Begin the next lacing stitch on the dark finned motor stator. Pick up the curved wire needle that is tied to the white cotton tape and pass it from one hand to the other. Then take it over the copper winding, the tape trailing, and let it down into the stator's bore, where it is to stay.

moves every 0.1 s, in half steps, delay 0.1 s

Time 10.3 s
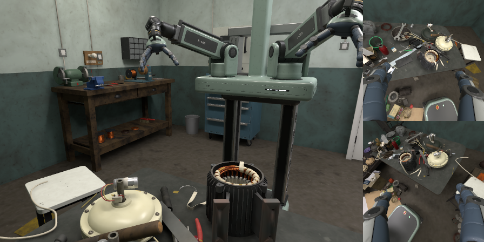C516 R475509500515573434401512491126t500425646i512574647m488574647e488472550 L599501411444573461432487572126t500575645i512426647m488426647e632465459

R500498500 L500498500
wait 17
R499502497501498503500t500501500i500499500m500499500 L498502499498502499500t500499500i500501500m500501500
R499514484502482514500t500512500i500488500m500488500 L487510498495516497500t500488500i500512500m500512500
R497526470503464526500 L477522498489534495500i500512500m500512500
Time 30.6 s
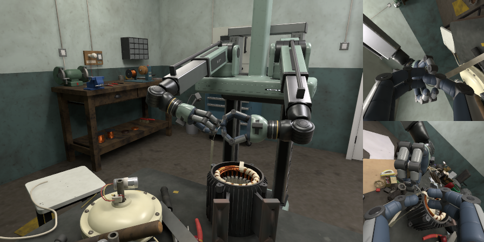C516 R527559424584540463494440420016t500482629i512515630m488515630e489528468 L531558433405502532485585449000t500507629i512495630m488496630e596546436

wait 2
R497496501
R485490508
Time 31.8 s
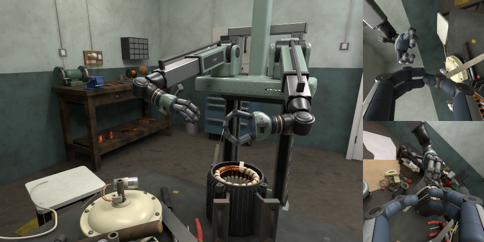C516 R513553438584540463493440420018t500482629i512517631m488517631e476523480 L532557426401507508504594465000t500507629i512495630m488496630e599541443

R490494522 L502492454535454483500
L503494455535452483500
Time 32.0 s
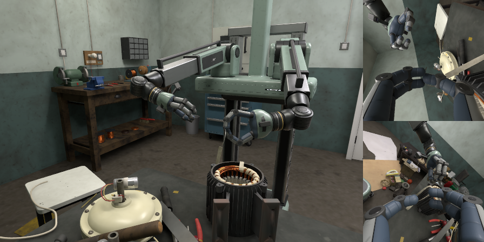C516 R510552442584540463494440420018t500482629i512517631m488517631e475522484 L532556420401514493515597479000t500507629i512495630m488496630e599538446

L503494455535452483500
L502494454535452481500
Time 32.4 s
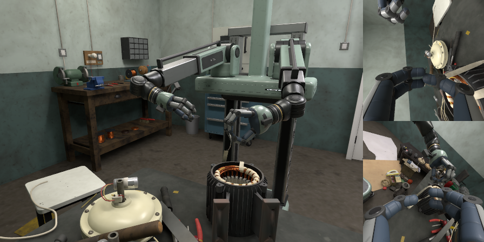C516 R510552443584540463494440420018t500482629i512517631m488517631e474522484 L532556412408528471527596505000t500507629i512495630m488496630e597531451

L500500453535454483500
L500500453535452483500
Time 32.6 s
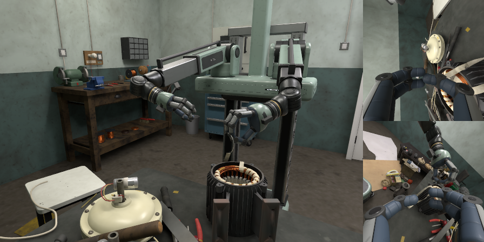C516 R510552443584540463494440420018t500482629i512517631m488517631e474522484 L532556408414536463531593519000t500507629i512495630m488496630e595527453

L500502453535452483500
L499502451535452483500
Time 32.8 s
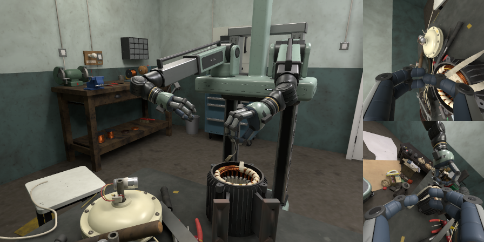C516 R510552443584540463494440420018t500482629i512517631m488517631e474522484 L533557404422544456532589532000t500507629i512495630m488496630e591524453

L499506451535452483500
L500508449535452483500
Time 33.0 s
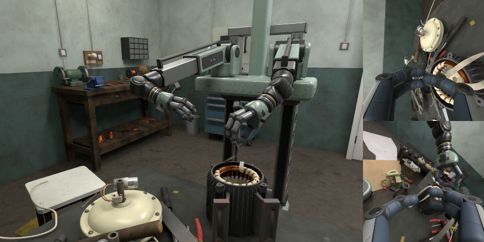C516 R510552443584540463494440420018t500482629i512517631m488517631e474522484 L533557400431553451531584545000t500507629i512495630m488496630e587520452

L499510451535452481500
L500512449535452481500
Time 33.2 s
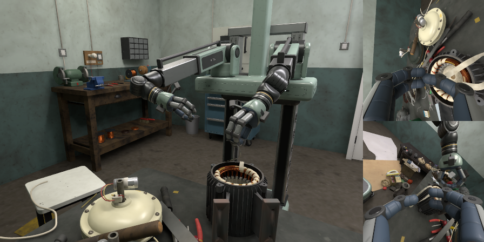C516 R510552443584540463494440420018t500482629i512517631m488517631e474522484 L533558397438559448529579554000t500507629i512495630m488496630e582517450

L500510449535452481500
L502510450533454482500
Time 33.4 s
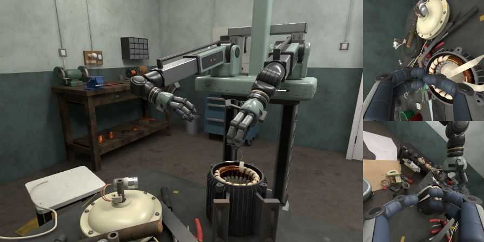C516 R510552443584540463494440420018t500482629i512517631m488517631e474522484 L533560391450569448524569568000t500507629i512495630m488496630e577514446

L501508456529458485500
L501506470519470489500
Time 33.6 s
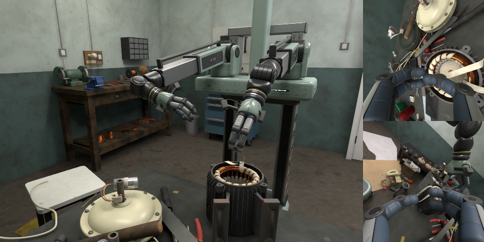C516 R510552443584540463494440420018t500482629i512517631m488517631e474522484 L533561387461576449518561577000t500507629i512495630m488496630e571511441

hold
L502500496504494497500
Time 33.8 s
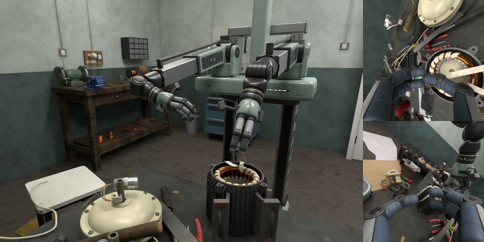C516 R510552443584540463494440420018t500482629i512517631m488517631e474522484 L533562384468580450513556582000t500507629i512495630m488496630e567510437

hold
hold
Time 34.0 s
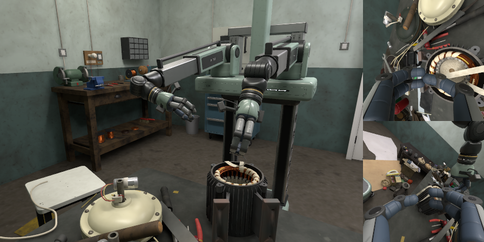C516 R510552443584540463494440420018t500482629i512517631m488517631e474522484 L534562384469581450512555582000t500507629i512495630m488496630e566509436

hold
L500510500
L500522500
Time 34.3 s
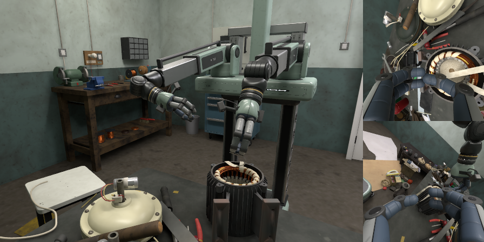C516 R510552443584540463494440420018t500482629i512517631m488517631e474522484 L533562384469581450512555583000t500507629i512495630m488496630e566509436

L500536500
L499542502
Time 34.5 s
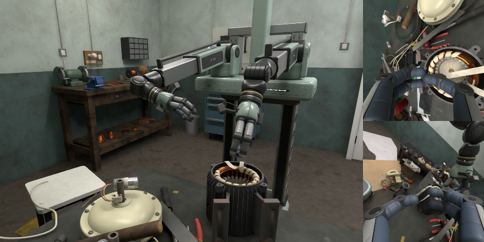C516 R510552443584540463494440420018t500482629i512517631m488517631e474522484 L533564384469581450512555583000t500507629i512495630m488496630e566511436

L499546502
L501548503502502501500
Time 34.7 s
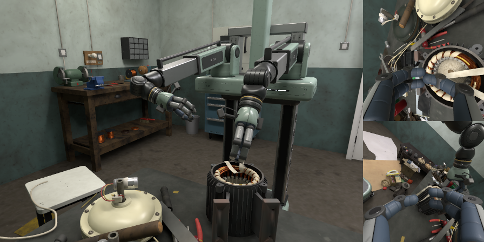C516 R510552443584540463494440420018t500482629i512517631m488517631e474522484 L533568384469581450512555583000t500507629i512495630m488496630e565514436

L502546501
L502540501
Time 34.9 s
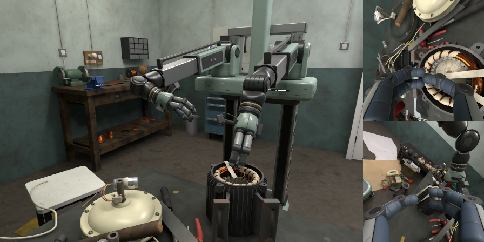C516 R510552443584540463494440420018t500482629i512517631m488517631e474522484 L533571384469581451512555583000t500507629i512495630m488496630e565517436

L500536500
L500530500
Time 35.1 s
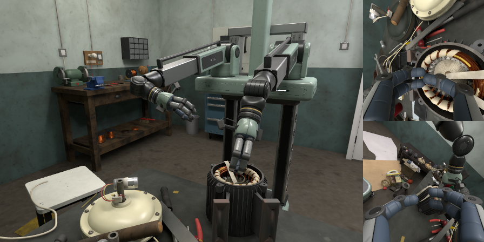C516 R510552443584540463494440420018t500482629i512517631m488517631e474522484 L533576384468581451512555583000t500507629i512495630m488496630e566520435

L500524500
L500518500
